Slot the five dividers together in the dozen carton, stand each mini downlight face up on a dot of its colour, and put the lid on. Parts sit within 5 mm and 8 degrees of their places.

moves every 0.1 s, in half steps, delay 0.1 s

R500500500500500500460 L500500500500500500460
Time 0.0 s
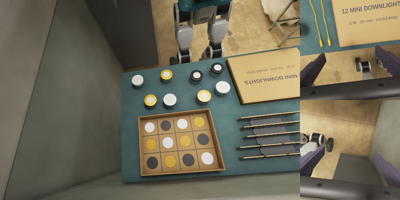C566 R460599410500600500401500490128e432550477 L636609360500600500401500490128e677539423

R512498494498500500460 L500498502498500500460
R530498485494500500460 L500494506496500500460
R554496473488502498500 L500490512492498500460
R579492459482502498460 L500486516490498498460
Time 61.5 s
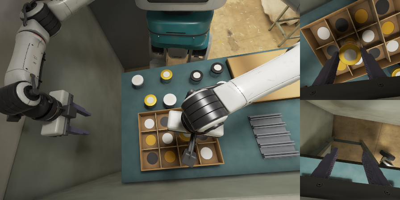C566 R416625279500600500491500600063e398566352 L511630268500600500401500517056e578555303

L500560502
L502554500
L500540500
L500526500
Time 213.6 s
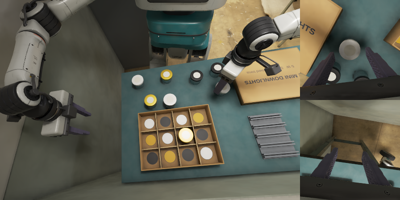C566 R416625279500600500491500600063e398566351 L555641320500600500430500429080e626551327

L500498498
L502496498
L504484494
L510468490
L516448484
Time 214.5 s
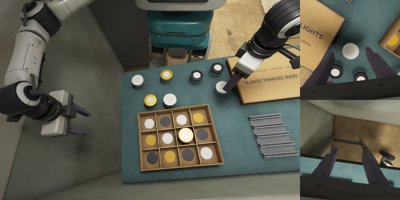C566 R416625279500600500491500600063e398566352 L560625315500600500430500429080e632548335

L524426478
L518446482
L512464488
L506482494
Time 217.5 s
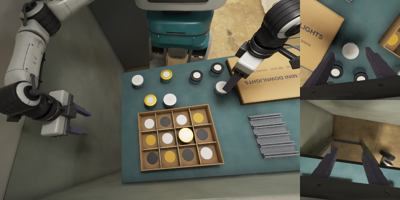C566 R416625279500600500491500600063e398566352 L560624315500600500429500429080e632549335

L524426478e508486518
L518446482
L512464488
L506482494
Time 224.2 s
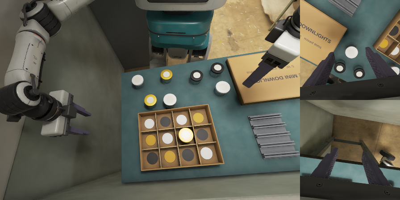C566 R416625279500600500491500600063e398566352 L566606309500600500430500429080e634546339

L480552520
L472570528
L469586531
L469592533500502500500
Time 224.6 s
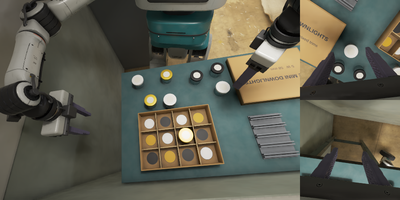C566 R416625279500600500491500600063e398566352 L561617313500600500430500429080e633547337

L472586526e473508464
L480574518e477508470
L488556510
L494538506
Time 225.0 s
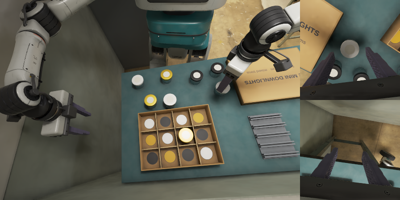C566 R416625279500600500491500600063e398566351 L556635319501600500429501429080e627549329

L498520502
hold
hold
hold
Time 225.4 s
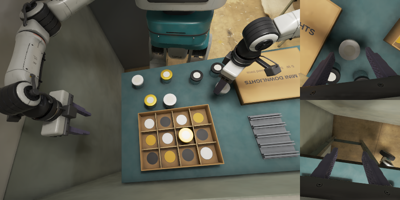C566 R416625279500600500491500600063e398566351 L555641320500600500429500429080e626551327

L504484496
L510466490
L518446484
L522430478
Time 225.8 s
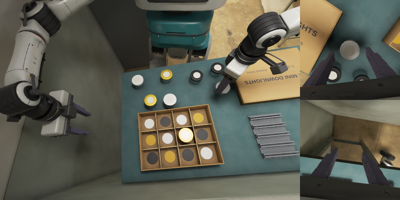C566 R416625279500600500491500600063e398566352 L556636318500600500429500429080e628550329

L526414474
L530406471e519480534
L528412474
L524424476
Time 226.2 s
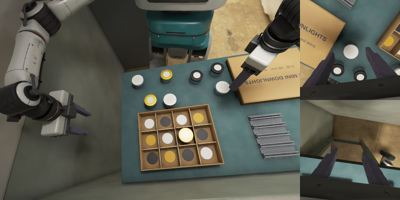C566 R416625279500600500491500600063e398566352 L562617313499600500429500429080e633548337

L518446482
L512464488
L506482494
hold
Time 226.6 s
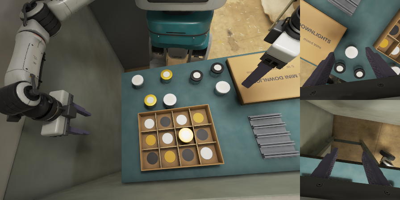C566 R416625279500600500491500600063e398566352 L565606309500600500429500429080e634546339

hold
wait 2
L494514506
L486532512
L478554520
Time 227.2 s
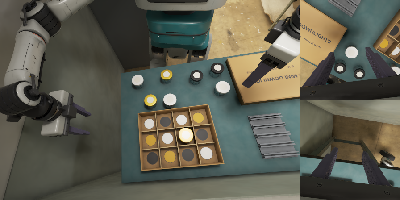C566 R416625279500600500491500600063e398566352 L565607310500600500430500429080e634546339

L472570526e492504484
L469584531e486504476
L469590533e479510468
L474586528e477514466
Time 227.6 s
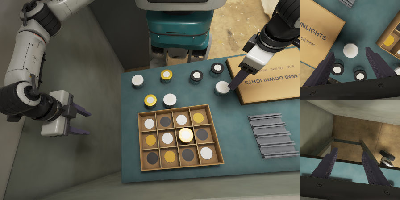C566 R416625279500600500491500600063e398566351 L559622315500600500430500429080e631547335

L480574520e479516470
L488556510e486516478
L494540504e492512486
L498520502
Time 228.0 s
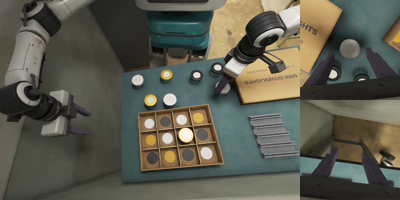C566 R416625279500600500491500600063e398566351 L555638320501600500429501429080e626550328

hold
hold
hold
hold
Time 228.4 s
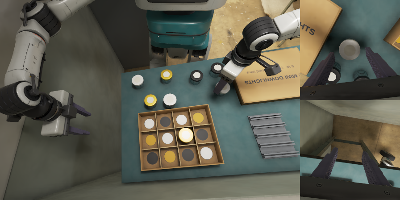C566 R416625279500600500491500600063e398566351 L555641320500600500429500429080e626551327

L504484494
L510468490
L516448484
L522430478
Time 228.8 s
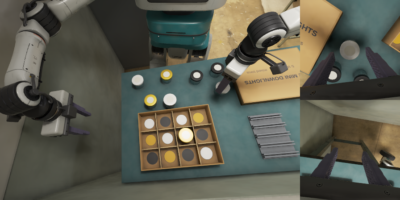C566 R416625279500600500491500600063e398566352 L556636318500600500429500429080e628550329

L528414474
L530406471e521482534
L528412474e512482526
L522424476e508484518
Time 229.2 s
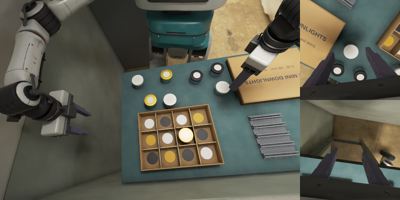C566 R416625279500600500491500600063e398566352 L562617313499600500429500429080e633548337

L518444482
L512464488
L506484494
hold
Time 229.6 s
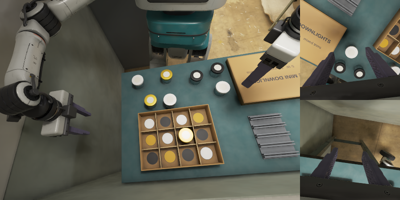C566 R416625279500600500491500600063e398566352 L565606309500600500429500429080e634545339

L500500500
hold
L500502502
L494514506
L488532512
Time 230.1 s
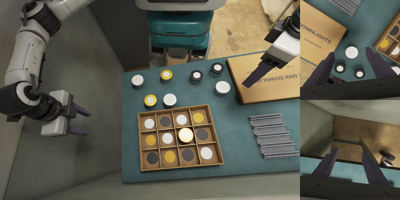C566 R416625279500600500491500600063e398566352 L565606310500600500429500429080e634545339

L480554520
L472570526
L469584531e484506474
L469592533e477506468
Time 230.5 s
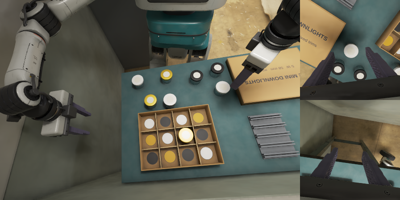C566 R416625279500600500491500600063e398566351 L560619314501600500429500429080e632547336

L472586526e479512466
L480574518500498502500e479516470
L488556510
L494538506
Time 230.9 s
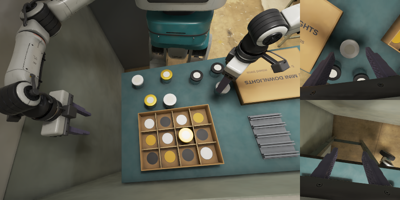C566 R416625279500600500491500600063e398566351 L555637319500600500430501429080e627549329

L498520502
L500506500
hold
hold
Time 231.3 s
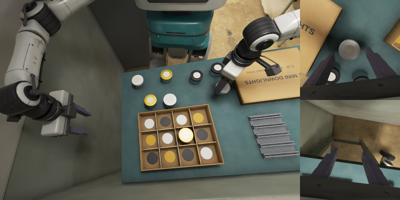C566 R416625279500600500491500600063e398566351 L555641320500600500430500428080e626551327

L504484496
L510466490
L516446484
L522430480
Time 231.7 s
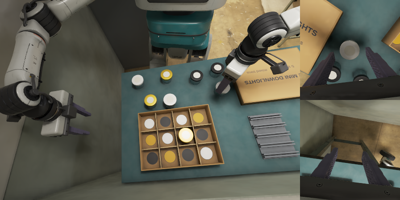C566 R416625279500600500491500600063e398566351 L556636318500600500430500429080e628550329

L528414474e521482536
L529406469
L528412474
L524426478
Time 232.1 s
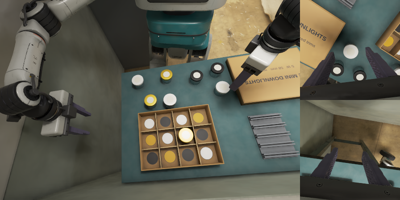C566 R416625279500600500491500600063e398566351 L562617313499600500430499429080e633547337

L518444482
L512464488
L506482494
hold
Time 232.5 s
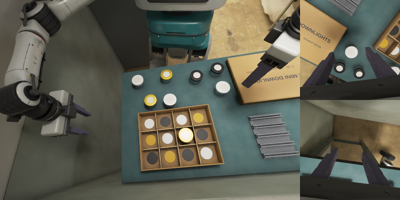C566 R416625279500600500491500600063e398566352 L565606309499600500430500429080e634546340

hold
hold
L494516506
L486534512
L478554520e494500490
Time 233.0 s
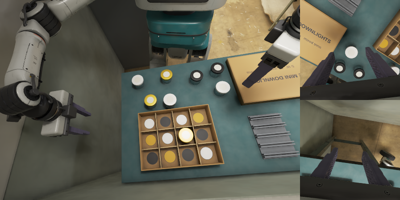C566 R416625279500600500491500600063e398566352 L565607310500600500430500428080e634546339

L472570526e490500484
L471584531e484506474
L469592533
L472586526
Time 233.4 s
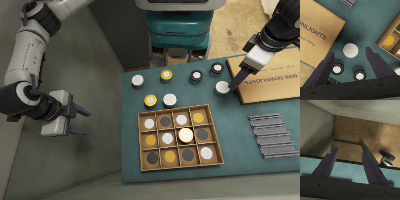C566 R416625279500600500491500600063e398566351 L560622315500600500430500428080e631546335

L480574520
L488556512
L494538506
L498520500
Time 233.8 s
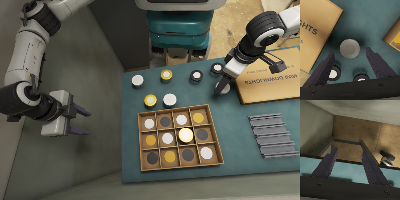C566 R416625279500600500491500600063e398566351 L555638320500600500430500429080e627550328

L500506500500502500500
hold
hold
L504484494
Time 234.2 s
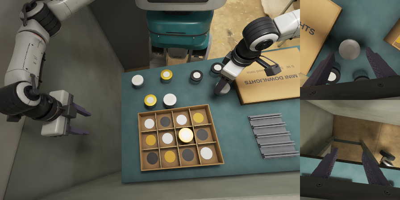C566 R416625279500600500491500600063e398566352 L555641320500600500430500429080e626551327

L510466490e516486520
L518448484e518484528
L522430478e525486534
L526414474e525486536
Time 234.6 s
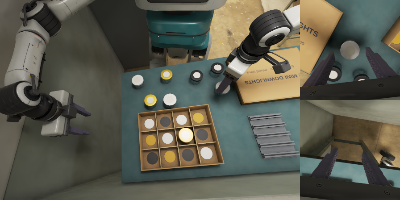C566 R416625279500600500491500600063e398566352 L557634318500600500429500429080e629549331

L530406471e521486534
L528412474e514486526
L524424478
L518444482
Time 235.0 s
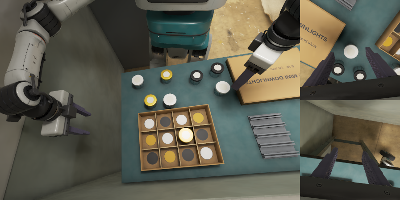C566 R416625279500600500491500600063e398566352 L563615312499600500429500429080e634546338

L512464488
L506482494
hold
hold
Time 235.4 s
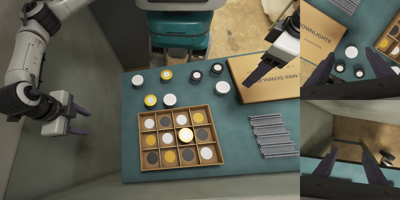C566 R416625279500600500491500600063e398566352 L565606309500600500429500429080e634545340

hold
L494516506
L488534512
L480554518
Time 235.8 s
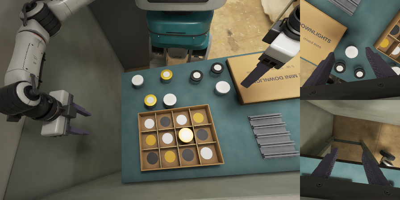C566 R416625279500600500491500600063e398566352 L565608310500600500430500429080e634545339

L472570526e490504482
L469584531e484504474
L469592533e481510468
L474586526e477514466
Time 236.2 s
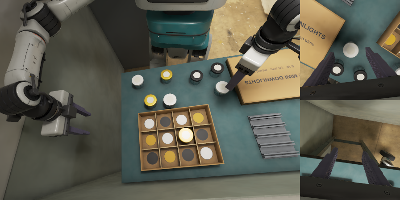C566 R416625279500600500491500600063e398566351 L559624316501600500430501429080e631546335

L480574518e481514470
L488556510
L494538506
L498520502e500518494
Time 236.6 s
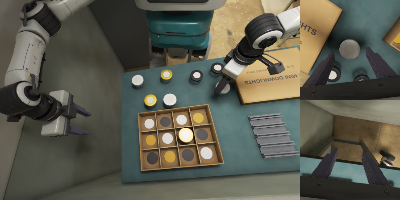C566 R416625279500600500491500600063e398566351 L555639320501600500430501429080e626549328

hold
hold
hold
L504484496
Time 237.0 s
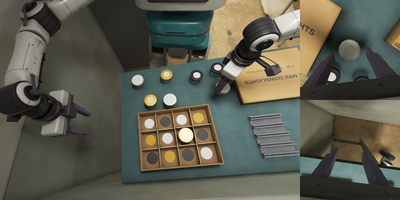C566 R416625279500600500491500600063e398566351 L555641320500600500430500429080e626551327

L510466490
L518446484
L522430478
L526414474
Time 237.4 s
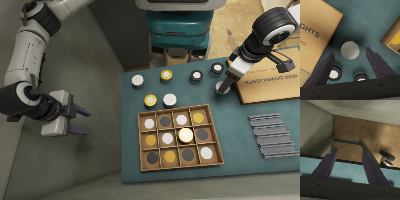C566 R416625279500600500491500600063e398566352 L558632317500600500430500429080e629550331

L530406471e521482534
L528412474e512480526
L524426478
L518446482
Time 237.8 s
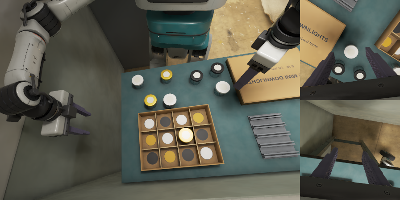C566 R416625279500600500491500600063e398566352 L563613311500600500429500429080e634547338

L512464488
L504482494
L502494498
hold
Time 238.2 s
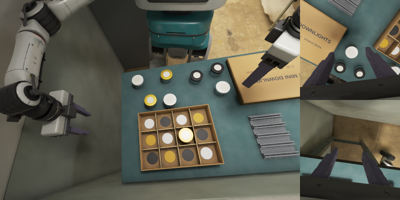C566 R416625279500600500491500600063e398566352 L565606309500600500429500429080e634546339

hold
L494516506
L486534512
L478554520
L472570526e490506482
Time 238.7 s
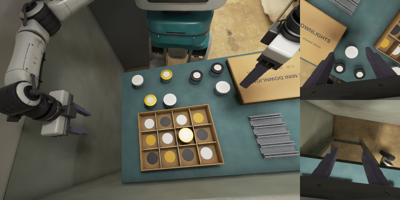C566 R416625279500600500491500600063e398566352 L564609311500600500429500429080e634546338

L469584531e486506476
L469592533e479510468
L474586526e479512468
L480574518
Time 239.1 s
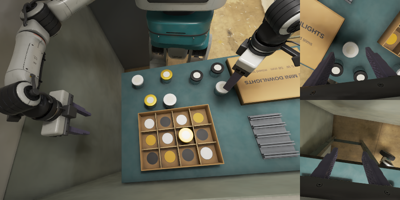C566 R416625279500600500491500600063e398566352 L558627317501600500430501429080e630548332

L488556512
L494538506
L498520502
hold
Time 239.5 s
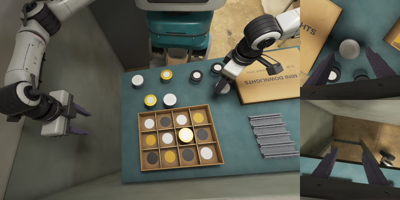C566 R416625279500600500491500600063e398566351 L555640320500600500429500429080e626551327

hold
hold
L504484494
L510466490
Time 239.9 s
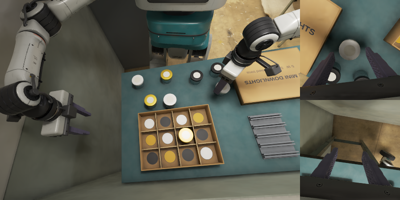C566 R416625279500600500491500600063e398566351 L555641320500600500429500429080e626551327

L518446484
L522430478
L526414474e523484534
L530406471e521480534
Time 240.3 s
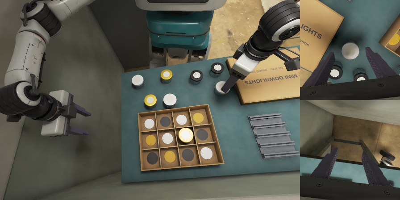C566 R416625279500600500491500600063e398566351 L559627316500600500430500429080e631550333

L528412474e512482526
L524426476e506486516
L516446482
L510464488
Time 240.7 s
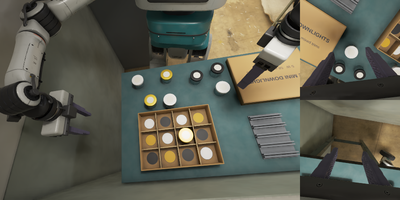C566 R416625279500600500491500600063e398566351 L564609310499600500429500429080e634546339

L506482494
L502494498498498500500
hold
hold
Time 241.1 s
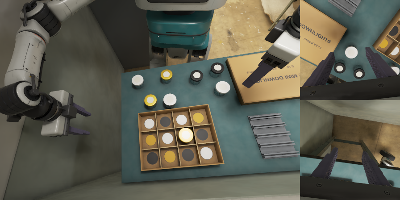C566 R416625279500600500491500600063e398566352 L565606309500600500430499429080e634545339

L496516506
L488534512
L480554520
L472570526
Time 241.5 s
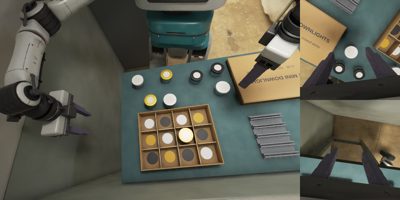C566 R416625279500600500491500600063e398566352 L564611311500600499430499428080e634546339

L469584533e482504474
L469592533e473506466
L474586526e475512466
L480574520e479514470
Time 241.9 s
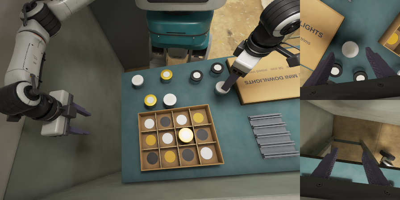C566 R416625279500600500491500600063e398566351 L557629318500600500430500429080e630548333

L488556510
L494538504500502500500
L498520502
hold
